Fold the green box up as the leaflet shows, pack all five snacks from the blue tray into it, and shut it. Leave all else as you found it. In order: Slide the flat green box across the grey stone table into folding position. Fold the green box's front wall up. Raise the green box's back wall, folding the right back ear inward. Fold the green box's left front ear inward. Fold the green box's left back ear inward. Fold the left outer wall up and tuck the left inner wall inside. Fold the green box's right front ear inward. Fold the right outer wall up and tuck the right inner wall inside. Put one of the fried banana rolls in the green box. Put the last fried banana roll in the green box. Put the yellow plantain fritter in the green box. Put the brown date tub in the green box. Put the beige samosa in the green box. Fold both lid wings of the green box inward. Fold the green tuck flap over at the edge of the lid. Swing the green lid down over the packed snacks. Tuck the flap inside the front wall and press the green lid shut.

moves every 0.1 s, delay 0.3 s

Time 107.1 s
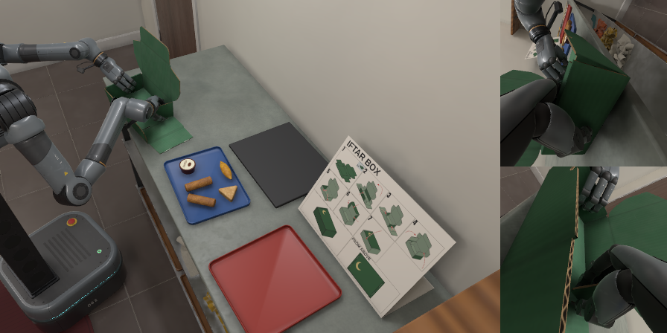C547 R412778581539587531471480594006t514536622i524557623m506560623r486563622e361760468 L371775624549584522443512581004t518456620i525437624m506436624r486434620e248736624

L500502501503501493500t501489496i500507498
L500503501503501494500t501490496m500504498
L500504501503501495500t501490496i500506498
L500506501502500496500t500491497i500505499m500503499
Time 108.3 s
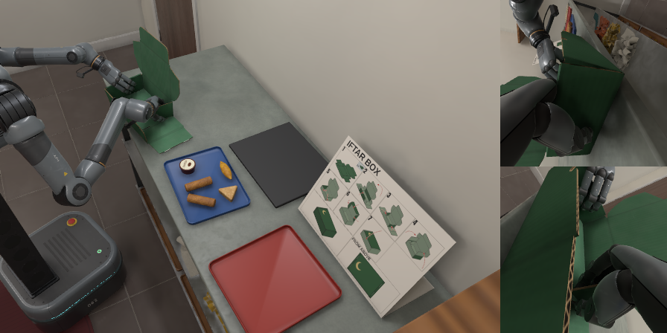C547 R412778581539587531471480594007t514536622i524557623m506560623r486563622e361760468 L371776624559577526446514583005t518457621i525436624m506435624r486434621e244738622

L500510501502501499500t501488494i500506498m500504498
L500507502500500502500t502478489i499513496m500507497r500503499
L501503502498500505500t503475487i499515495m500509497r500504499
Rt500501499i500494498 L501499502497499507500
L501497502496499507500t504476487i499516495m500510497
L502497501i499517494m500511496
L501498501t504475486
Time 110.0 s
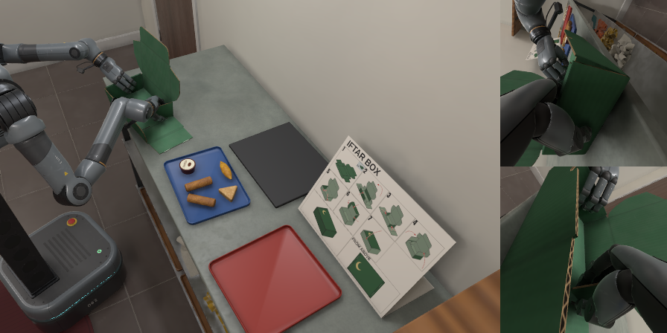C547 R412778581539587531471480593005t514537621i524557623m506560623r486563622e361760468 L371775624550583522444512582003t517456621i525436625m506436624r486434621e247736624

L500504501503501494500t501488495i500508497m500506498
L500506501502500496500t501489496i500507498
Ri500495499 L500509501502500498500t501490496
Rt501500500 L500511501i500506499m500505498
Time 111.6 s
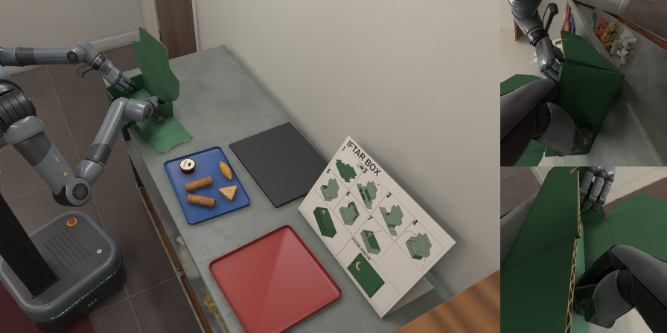C547 R412778581539587531471480593006t513536621i524557623m506560623r486563622e361760468 L371777624554580526444511582007t517458621i525435625m506435625r486434621e246737623

R498508493t503479502i502516501m500515501r499510500 L501487499496497512500t500511501i501494499m500494499r499494500
R497504493t504479502i502521501m500512501r499510500 L500481498495498514500t500518502i501487500m500489500r499490500
R497498493t505478502i502519501 L499477498493497515500t500517502i501489500m500492500r499493500
R495487490t506480501i501507500 L499476497492493514500t500511501i500496500m500497500r500498500
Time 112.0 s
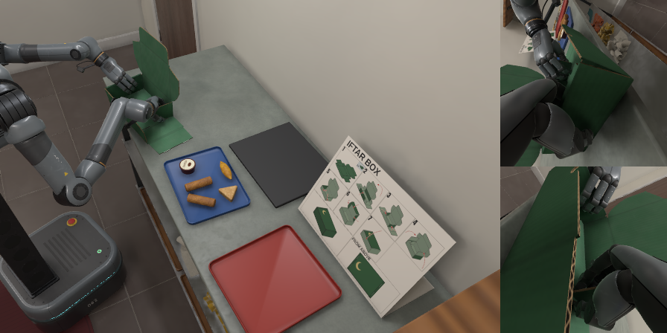C547 R411778580539587530471481594019t513532621i525563623m506570624r485571621e361759468 L370774624540588525439505579015t517463622i525432624m506431625r485430621e251734625

R491474487t505485501i500499501m500501500 L499478497491490512500t500506500i500502500m500501500
R488460484t501499500 L498478497491488509500
R486458483500503502500t499501500i500504500m500506500r499506500 L497480497491487507500t500498500i500503500m500504500r500504500
R490470486500509505500t498498500i501510500m500511500r499511500e493502500 L498484496491486506500i500504500m500504500r500505500
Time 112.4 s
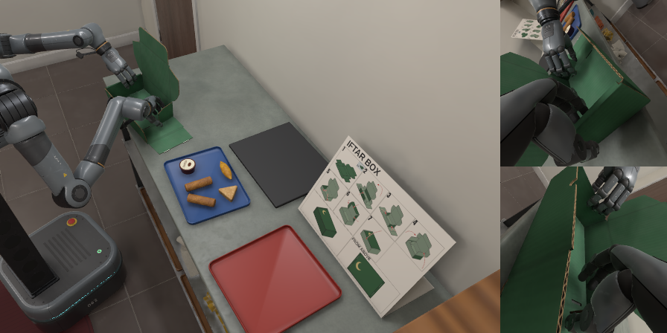C547 R409772576538588529471482594053t519508623i526579624m506577625r485577621e361758464 L369764623519597517431501573039t517480623i526423624m506424625r485424621e258728629

R495483490499515507500m500510500 L499488494492485505500t500495500i500502500m500501500
R498492493499517508500 L498493491495484503500t500501500i500500501m500501500
R499496494499516508500 L497497488498483501500t500498500i500501500m500501500
R499498493499516508500 L497499486499482501500t501490498i499507499m500504499
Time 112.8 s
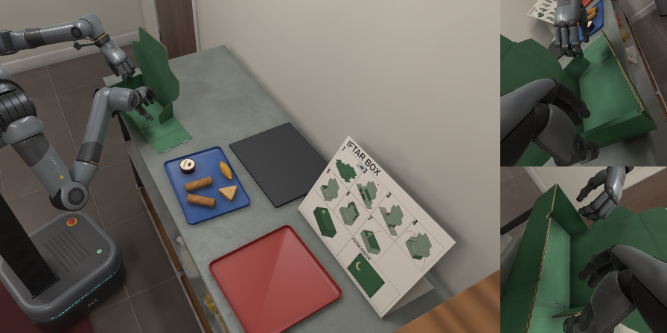C547 R405759569536590524483481597063t517507623i527586625m506586625r484587621e359759463 L368757620508600507417503556034t517477623i526427624m506428625r485428621e259726630

R499498494500517508500 L497500486498482501500t500499500i500502500m500501500
R499499494500516508500 L498501486498483500500t500503500
R499499494499516507500 L498501486499483500500
R499498494499516507500 L497500486499482500500
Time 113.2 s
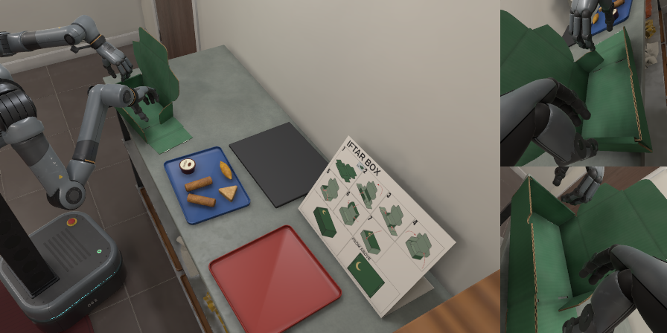C547 R404758566529595515510481598066t517505623i527587625m506588625r484588621e355761467 L367756615504600505405502532025t518472623i526431624m506430624r485429621e256729629

R500498494499516508500 L497500486499482500500
R500498494499516508500 L497500487499483500500
R500498494499516508500 L498500487498483501500
R500499494499516508500 L498500486498482501500
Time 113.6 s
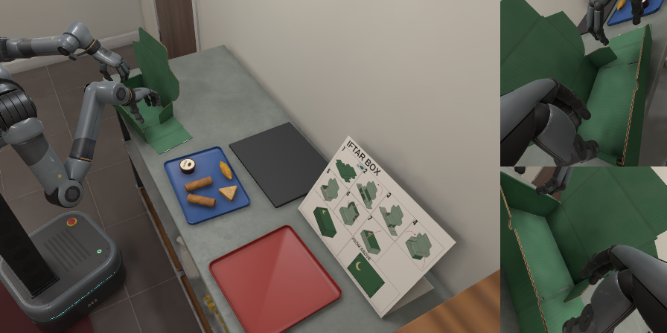C547 R403757563520598508535485592066t517505623i527588625m506588625r484588621e352763472 L365756609503600504400503506032t517478623i526429625m506429625r485429621e255733626

R500499494499516507500 L498499486499482500500
R500498494499516507500 L497500487499483500500
R499498493499516508500 L497500487499483500500
R499499493499517508500 L497500487499482501500
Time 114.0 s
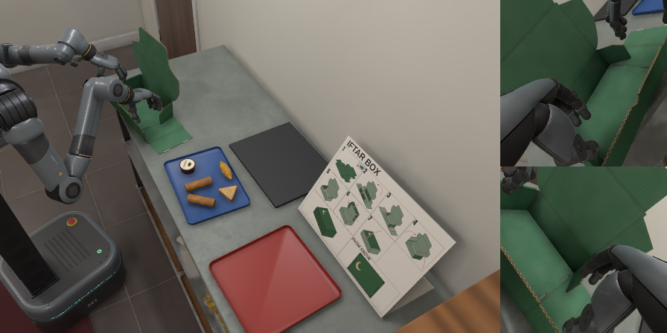C547 R403757560509600503558492581066t517505623i527588625m506588625r484588621e351765477 L364756603501600502402502479032t517478623i526429625m506429625r485429621e258738623

R500499495499514507500e502500509 L498502486499483501500
R501499497499508504500e505499503 L500508486499486501500
L501512488499490501500
L501508494500494500500
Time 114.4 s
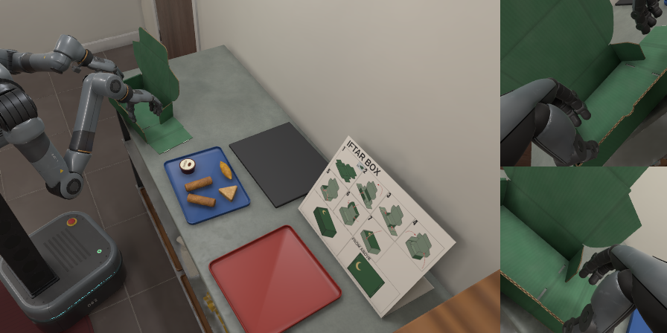C547 R402756558498600501576501565066t517505623i527588625m506588625r484588621e350765482 L363756598501600501411501454032t517478623i526429625m506429625r485429621e263742619

hold
L500500500
hold
hold
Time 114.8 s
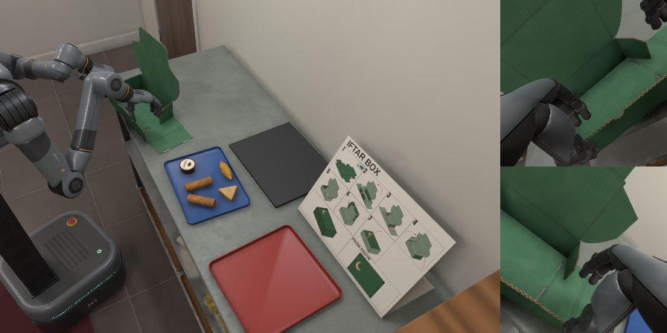C547 R403756557497600501577502563066t517505623i527588625m506588625r484588621e351765482 L363759595500600500417500445032t517478623i526429625m506429625r485429621e266745616

hold
L499499499
hold
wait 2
L501516500500501500500t500498501i500505500m500504500r500505500
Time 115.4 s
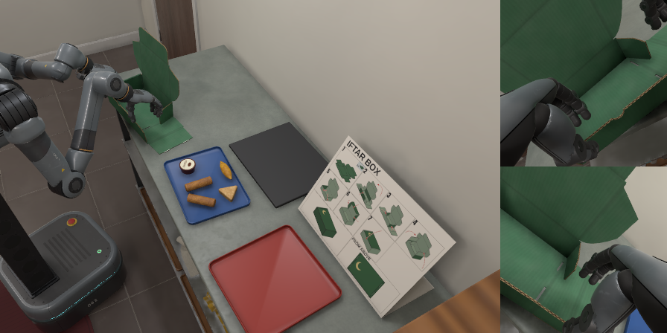C547 R402756557497600501577502563066t517505623i527588625m506588625r484588621e351765482 L363759594500600500417500445032t517478623i526429625m506429625r485429621e266745616

L501531500500502500500t500492501i499506500m500509500r501506500
L500529500500502500500t500489500i499507499m500507500r501506500e489503499
L500519500t500495500i499507500m500505500r501506500
L500514500t500495500m500504500r500505500
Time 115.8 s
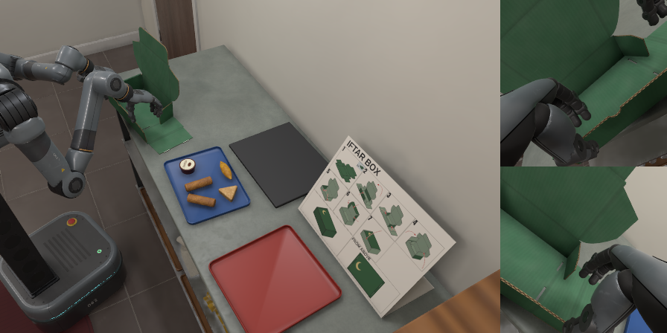C547 R403756557497600501577502563066t517505623i527588625m506588625r484588621e351765482 L364765594500600500416500446026t517475624i525433625m506433625r486433621e263746615

L500514500t500493498i500504499m500503499
L500514500t500499500i500501500m500502500
L500514500t499500500
L499508500
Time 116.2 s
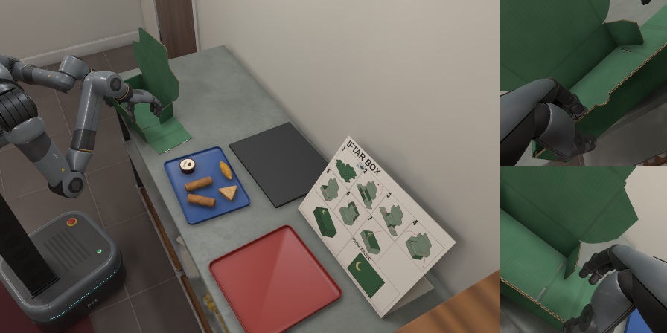C547 R403756557497600501577502563066t517505623i527588625m506588625r484588621e351765482 L364773594500600500415500447010t517466623i525440625m506439624r486439621e261747615

hold
L500500500
Lt500498500i500504500m500503500r500504500
Lt500495500i499507500m500505500r501506500
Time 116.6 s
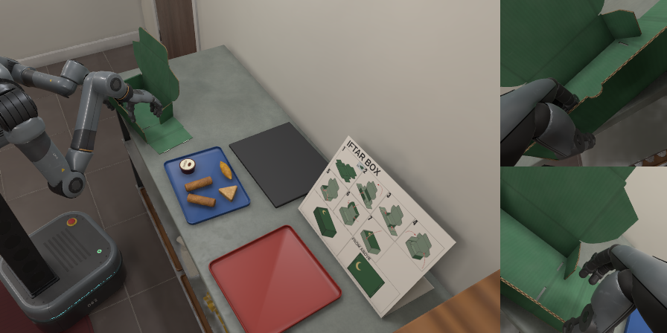C547 R402756557497600501577502563066t517505623i527588625m506588625r484588621e351765482 L364776594500600500415500447010t516466623i525439625m506440625r486439621e260748614

Li499507499m500505500r501506500
Lt500495500i500501499m500506500r501506499
Lt501499500i500501499m500502500
Lt502488496i499510497m500503498r500505500
L501500500t504475489i499518494m500506496
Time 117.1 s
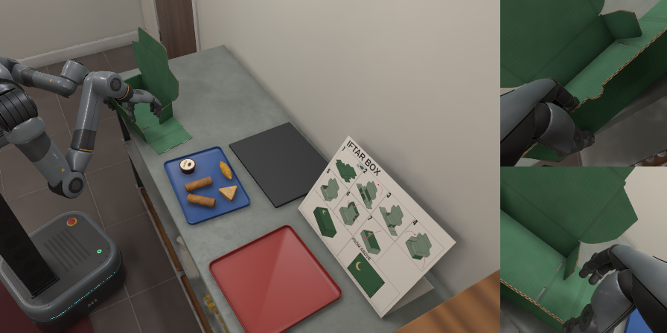C547 R403756557497600501577502563066t517505623i527588625m506588625r484588621e351765482 L364777594500600500415500447002t516463624i524445625m506445625r487445621e260748614

L505498504t505467482i498522490m500509494r500505498
R501500500 L509496508500501500500m500508495r501507497
R509499503500501499500 L513497512t505467483i498521490m500509496
R518498506500503498500 L516499514500501500500t505467483
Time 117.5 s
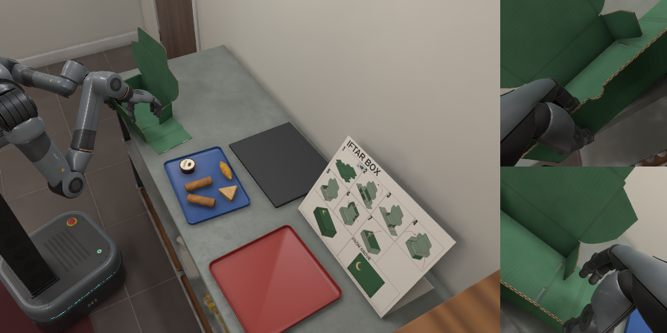C547 R402756557497600501577502563066t517505623i527588625m506588625r484588621e351765482 L364776594500600500415500447000t517461623i524446625m506447624r487449622e260747614

R522497507500505498500 L517500515500502500500m500508496
R521497506499504498500 L517500515
R512498503499502498500 L515501513500501500500
R504499501500501499500 L513502512500501500500
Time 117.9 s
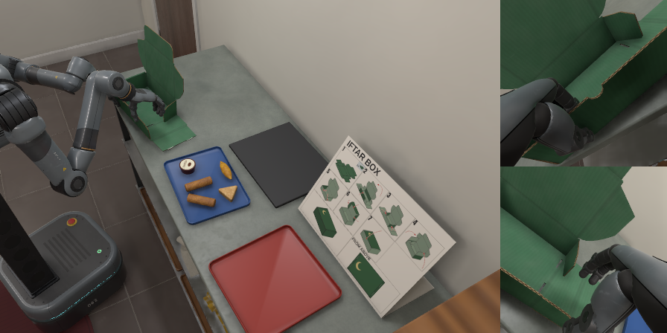C547 R408755559499600501579501561066t517505623i527588625m506588625r484588621e355764485 L370775600500600500414500448000t517461623i524447625m506448624r487450621e265746615

L507505507e504496503
L502506502
L500505500
hold
